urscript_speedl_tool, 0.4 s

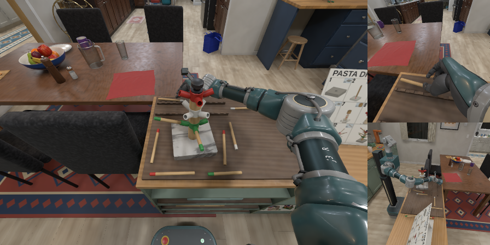R -32 478 594, -65 76 8, 13 1 99, 5, tips 15 32 124, 15 62 125, 7 43 74, -9 40 66, -21 39 59. Base. Head 0 50. Camera 534, 0 77 64, 100 0 0

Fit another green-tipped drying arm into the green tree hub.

speedl(in_tool([0.000, 0.000, 0.006, -0.01, -0.02, -0.01]), a=5)
rq_move(240)
set_thumb([0.000, 0.000, 0.000])
set_index([0.000, 0.000, 0.000])
set_middle([0.000, 0.000, 0.000])
set_ring([0.000, 0.000, 0.000])
set_little([0.000, 0.000, 0.000])
set_base([0.000, 0.000, 0.000])
set_head([0.00, 0.00])
